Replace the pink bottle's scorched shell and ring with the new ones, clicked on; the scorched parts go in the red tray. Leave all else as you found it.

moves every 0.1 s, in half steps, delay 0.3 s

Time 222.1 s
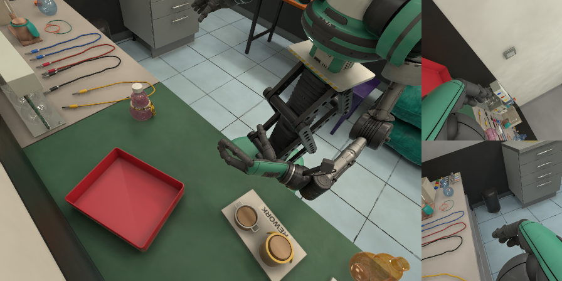C553 R499595462427566480481508598096t515488623i521606624m504606625r487607622l472604602e535529520 L533616341451483585587499550096t515512623i521394624m504394625r487393622l472396602e643630365

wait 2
R500504500496502498500
R502510502490504495500
R502516502484506493500e507502513
R504522502481508489500e509498515
R506528500473512484500e511506519
R510532499465516481500e514508527
R512538495459520479500e516512529
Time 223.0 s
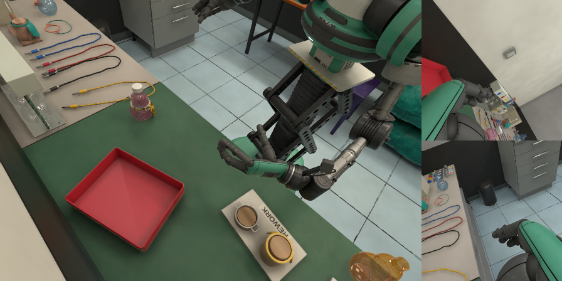C553 R500598462429567477484516597096t515488623i521606624m504606625r487607622l472604602e536530522 L533616341451483585587499550096t515512623i521394624m504394625r487393622l472396602e643630365

R517538489454524476500e518514533
R519540481446528474500e519520538
R524536474440532471500e521522540
R527530462434536467500e521530540
R528520450428542465500e521536540
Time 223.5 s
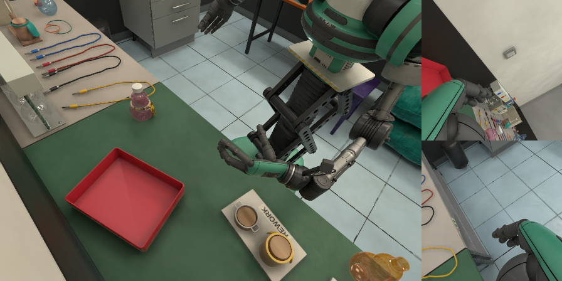C553 R504608459436569464508551585096t515488623i521606624m504606625r487607622l472604602e539532528 L533616341451483585587499550096t515512623i521394624m504394625r487393622l472396602e643630365

R527510440423546460500e523542540
R523494430417550458500e525542540 L500498500
R518474423411554453500e525550536
R510456421408556447500e524558534
R498438422406556443500e522564532
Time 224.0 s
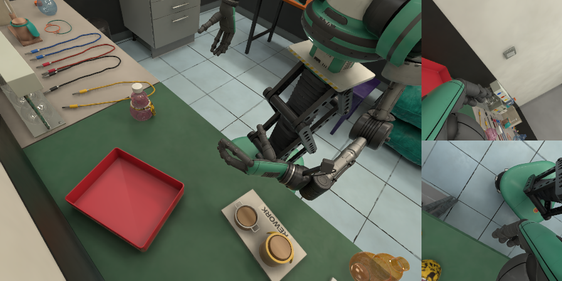C553 R510613448439560448548580535096t515488623i521606624m504606625r487607622l472604602e545540538 L533616341451483585587499549096t515512623i521394624m504394625r487393622l472396602e643630365

R483422429404556441500e518568523
R471410438402556437500
R459400453401554432500
R446400472399552428500
R434406491399550426500
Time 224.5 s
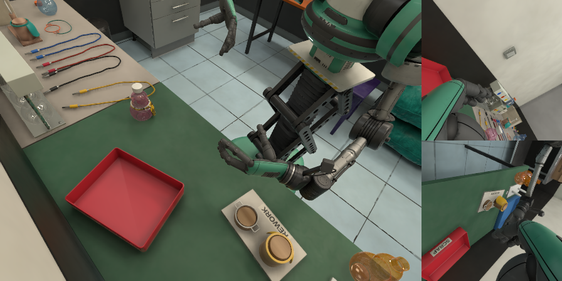C553 R510597425432540438573527437096t515488623i521606624m504606625r487607622l472604602e550554546 L533615341451483585587499550096t515512623i521394624m504394625r487393622l472396602e643630365

R429414507401548426500e501576488
R426434521403544427500e495568482
R426454529405540427500e492568475
R427480535409538427500e490568471
R433500537415538431500e487562465
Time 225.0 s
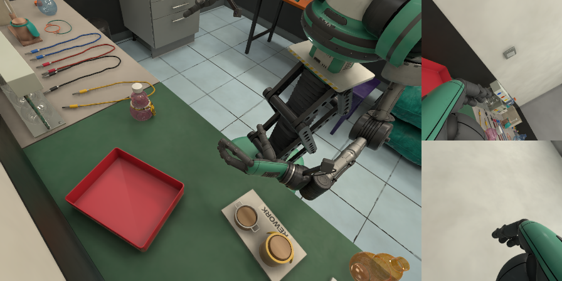C553 R493573421427533439520426436096t515488623i521606624m504606625r487607622l472604602e552573546 L533615341451483585587499550096t515512623i521394624m504394625r487393622l472396602e643630365

R443522534423536434500e485558461
R456538527429534436500e483552457
R469550518436532439500e481544454
R481558511444532442500e480538452
R494564504452530446500e480534452
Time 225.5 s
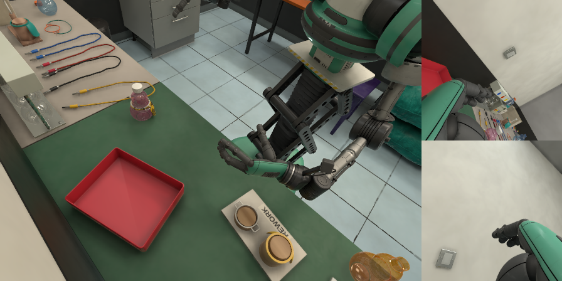C553 R476572430428532439452413512096t515488623i521606624m504606625r487607622l472604602e549589538 L533616341451483585587499550096t515512623i521394624m504394625r487393622l472396602e643630365

R504562498458528451500e481528454
R512560495465526455500e481524456
R519554491473522460500e483518459
R521550490478520466500e485514461
R523540490484518471500e487510465
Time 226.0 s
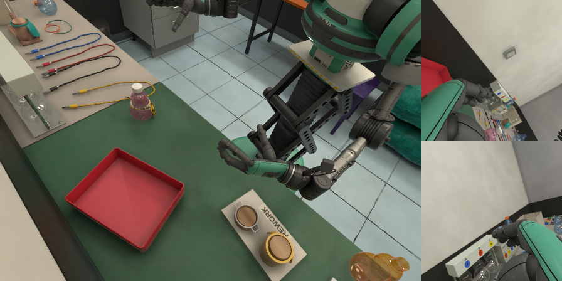C553 R474588431429539441429462560096t515488623i521606624m504606625r487607622l472604602e544598527 L533616341451483585587499550096t515512623i521394624m504394625r487393622l472396602e643630365

R525534490488516475500e488508469
R523528492492512479500e490506473
R516520495495510484500e492504479
R512516497497508488500e493504485
R508508497e497502492
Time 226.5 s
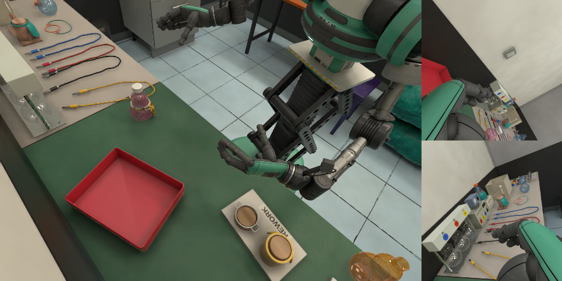C553 R480600429432549446435494576096t515488623i521606624m504606625r487607622l472604602e540602517 L533616341451483585587499550096t515512623i521394624m504394625r487393622l472396602e643630365

Re498500496
R502500500500500500500
hold
hold
hold
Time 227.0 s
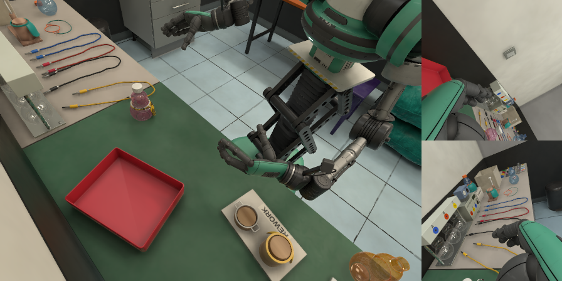C553 R483603428433553448438500579096t515488623i521606624m504606625r487607622l472604602e539603514 L533616341451483585587499550096t515512623i521394624m504394625r487393622l472396602e643630365

B502496503
B506488510
B512476520
B518466530
B524456537
B527450542
B530446547
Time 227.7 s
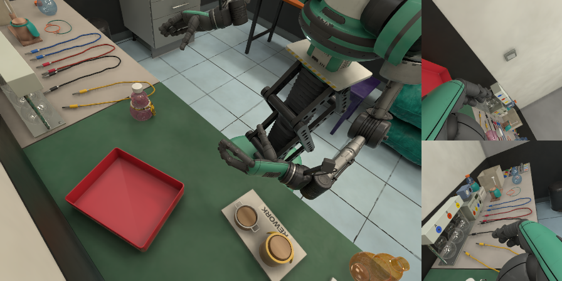C553 R480602426435553446436499577096t515488623i521606624m504606625r487607622l472604602e532603514 L533615341449482584585499552096t515512623i521394624m504394625r487393622l472396602e641630369

B531444549
B531444549
B529446546
B527451542
B523458537
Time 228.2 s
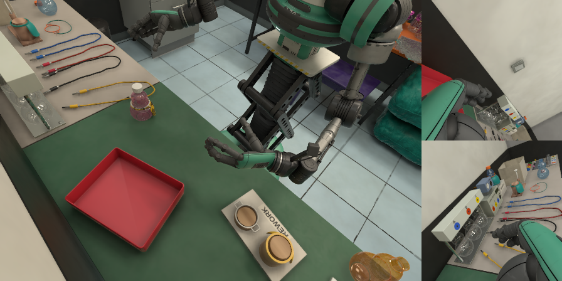C553 R457603420444553436424500565096t515488623i521606624m504606625r487607622l472604602e495603514 L523615344436483575576499565096t515512623i521394624m504394625r487393622l472396602e626630388

R505496498500500500500 B518467529
R508496497 B512477520
B506488510
hold
hold
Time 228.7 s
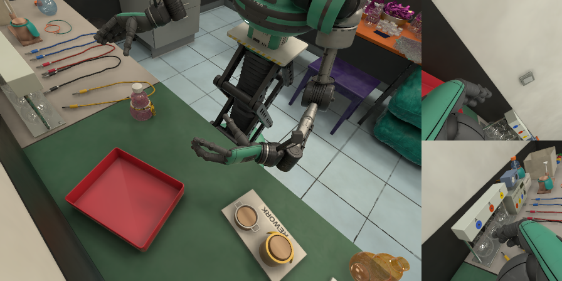C553 R437603410455553428416500554096t515488623i521606624m504606625r487607622l472604602e462603509 L513616345425483564566499576096t515512623i521394624m504394625r487393622l472396602e610630403

hold
hold
R496502500
hold
hold
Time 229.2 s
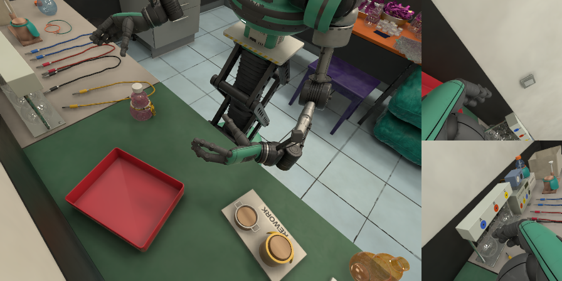C553 R436603408456553428415500552096t515488623i521606624m504606625r487607622l472604602e458603508 L514615344424482563564499577096t515512623i521394624m504394625r487393622l472396602e608630405

hold
R503500499e504508500 L502502501
R501512498e525548494 L500512500e494514504
R498530499e550594488 L498530499e489532506
R498548499e567622483 L498546499e489546506
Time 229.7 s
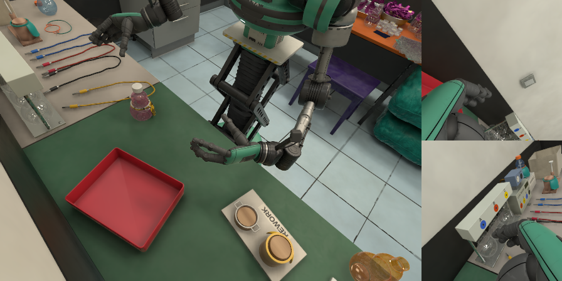C553 R435603408456553428415500552096t515488623i521606624m504606625r487607622l472604602e458603508 L513616345424483563564499577096t515512623i521394624m504394625r487393622l472396602e608630405

R501554498500500500500e578624479 L501552498e489550506
R501550498e577612476 L501550498e490550507
R500544500e572598473 L500544500500500500500e494548504
R502540501e573590470 L499538502e495548502
R502534501e582586461 L500532500e497546503
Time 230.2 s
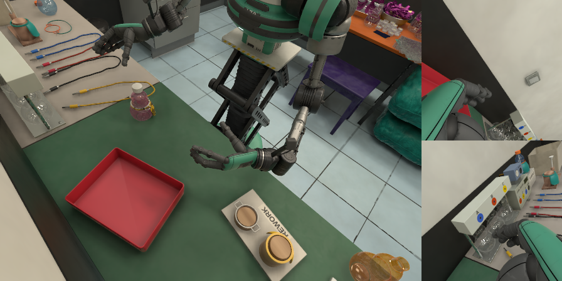C553 R435612408457554428414500552096t515488623i521606624m504606625r487607622l472604602e472626505 L513625344424483563564499577096t515512623i521394624m504394625r487393622l472396602e605638406

R502518501e587576450 L502518501e497542501
Re573544456 L502504501
hold
R499496502
hold
